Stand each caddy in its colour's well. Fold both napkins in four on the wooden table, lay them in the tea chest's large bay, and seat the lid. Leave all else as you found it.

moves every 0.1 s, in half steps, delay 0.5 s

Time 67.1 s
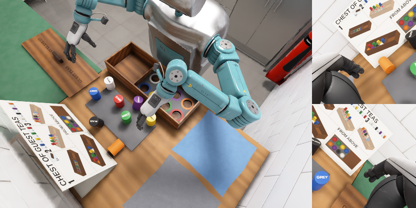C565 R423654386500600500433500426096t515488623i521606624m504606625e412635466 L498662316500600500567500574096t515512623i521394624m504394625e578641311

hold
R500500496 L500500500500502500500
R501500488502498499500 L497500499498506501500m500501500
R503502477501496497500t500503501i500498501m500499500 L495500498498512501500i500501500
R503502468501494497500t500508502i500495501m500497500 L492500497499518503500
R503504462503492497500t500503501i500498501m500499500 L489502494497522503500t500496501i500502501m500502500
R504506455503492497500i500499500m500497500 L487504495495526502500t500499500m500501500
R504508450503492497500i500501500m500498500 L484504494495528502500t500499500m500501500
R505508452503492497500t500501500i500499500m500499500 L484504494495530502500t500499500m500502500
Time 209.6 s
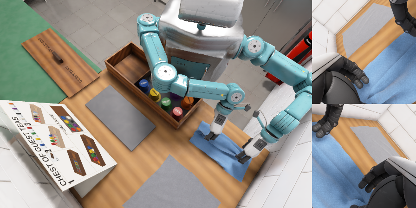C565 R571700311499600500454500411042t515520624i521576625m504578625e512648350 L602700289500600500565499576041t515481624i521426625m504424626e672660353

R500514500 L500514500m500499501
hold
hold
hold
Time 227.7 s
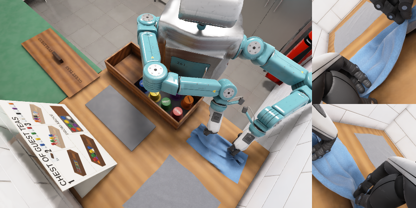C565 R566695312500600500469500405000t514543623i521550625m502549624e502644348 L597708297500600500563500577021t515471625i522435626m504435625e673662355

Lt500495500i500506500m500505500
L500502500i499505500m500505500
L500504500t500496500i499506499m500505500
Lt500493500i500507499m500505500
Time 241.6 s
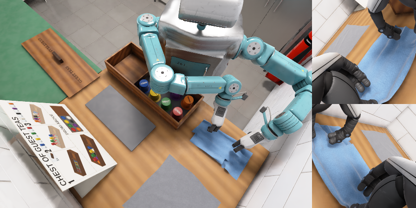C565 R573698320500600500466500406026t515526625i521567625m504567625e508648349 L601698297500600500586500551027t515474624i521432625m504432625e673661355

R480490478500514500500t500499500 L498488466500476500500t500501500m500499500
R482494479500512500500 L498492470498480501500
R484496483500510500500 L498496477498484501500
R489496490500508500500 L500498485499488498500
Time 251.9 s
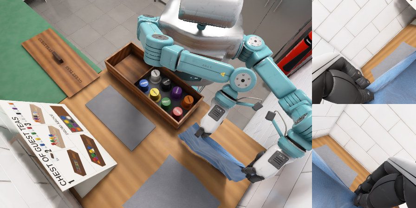C565 R543645294490599488434485427000t515541625i522550626m505549625e504614357 L576645263489599489567515573000t515457624i522450626m504452626e637646323

hold
hold
hold
L508500494
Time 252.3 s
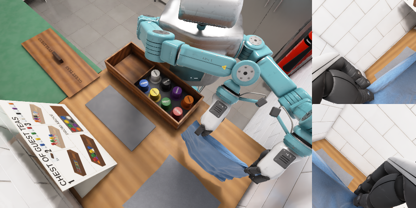C565 R542639293490599487434484427000t515541625i522550626m505549625e505612359 L574639263488599488566517573000t515457624i522450626m504452626e634643322

hold
hold
hold
hold
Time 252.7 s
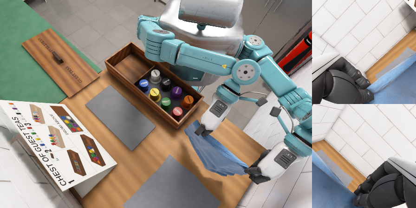C565 R541639293489599487434483427000t515541625i522550626m505549625e505612359 L574638263488599487566517573000t515457624i522450626m504452626e634643322

hold
hold
hold
hold
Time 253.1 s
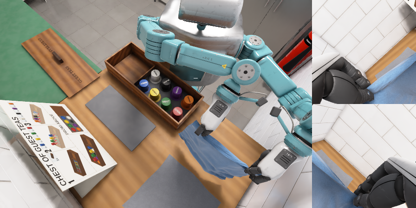C565 R541639293489599487434483427000t515541625i522550626m505549625e505612359 L574638263488599487566517573000t515457624i522450626m504452626e634643322

hold
hold
hold
hold
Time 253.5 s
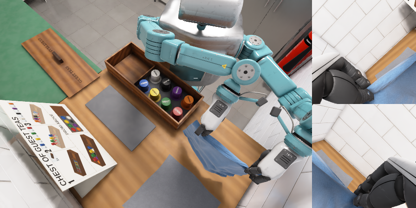C565 R541639293489599487434483427000t515541625i522550626m505549625e505612359 L574638263488599487566517573000t515457624i522450626m504452626e634643322

hold
hold
hold
hold
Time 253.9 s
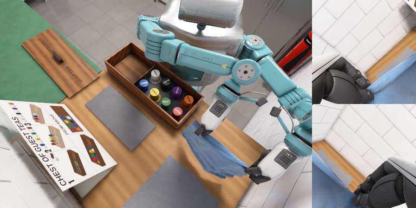C565 R541639293489599487434483427000t515541625i522550626m505549625e505612359 L574638263488599487566517573000t515457624i522450626m504452626e634643322

hold
hold
hold
hold
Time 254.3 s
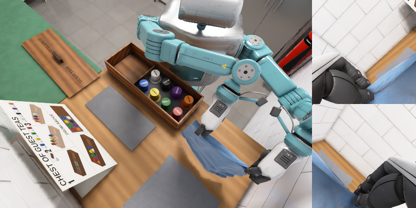C565 R541639293489599487434483427000t515541625i522550626m505549625e505612359 L574638263488599487566517573000t515457624i522450626m504452626e634643322

hold
hold
hold
R501500508504500500500e503494503 L513500501501500497500
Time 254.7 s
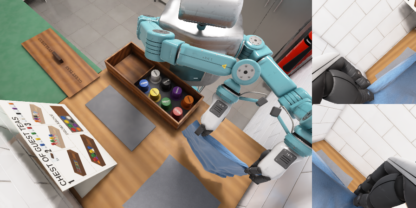C565 R541639293489599487434483427000t515541625i522550626m505549625e505612359 L574638263488599487566517573000t515457624i522450626m504452626e634643322

R510500513505500498500e506488508 L520500506503500497500
R520500520508498494500e513484510 L529500516506500493500
R528500523512496493500e516490511 L536502523509498490500
R534500529514496492500e521490513 L542500530512498488500
R541500534513494490500e520490511 L544500535514500487500
R543500538513494490500e519494509 L544500540514500487500
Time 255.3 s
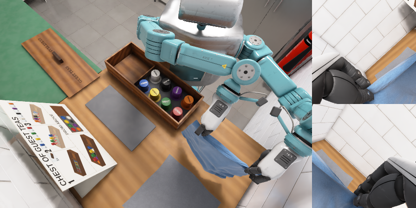C565 R542639293490599489434485426000t515541625i522550626m505549625e506611360 L575638263489599488567516573000t515457624i522450626m504452626e635643323

R542500536515494489500e518494512 L543500538512500488500
R541500539513492490500e515486515 L541500539512500488500e527488517
R541500543511492491500e510486513 L543500542513500490500e536480521
R543500549510492489500e508484514 L545502548513500490500e544478531
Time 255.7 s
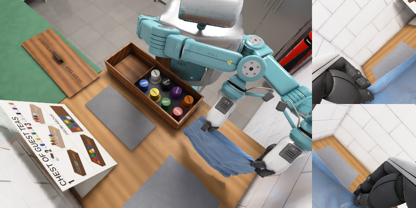C565 R549639299496600496436494424000t515541625i522550626m505549625e510608362 L582638269496600495567506574000t515457624i522450626m504452626e638641324

R546502550512490488500e506484513 L548502549511500491500e549476533
R550504554510488489500e504490509 L551504552510500489500e549478537
R551506556510488489500e506488513 L552506554512500488500e547482538
R547508552509488490500e506486515 L549508551511500491500e542488536
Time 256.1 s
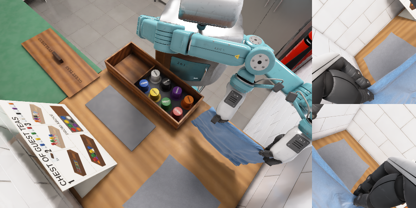C565 R559638307504600505440506420000t515541625i522550626m505549625e513606365 L590638278505600504567494574000t515457624i522450626m504452626e644638327

R540510546509490490500e504490509 L542508547510500493500e537492534
R531512536508492492500 L533510536508500494500e529498527
R519514524 L523516523507500495500e521504517
R507530510503498497500 L510532507
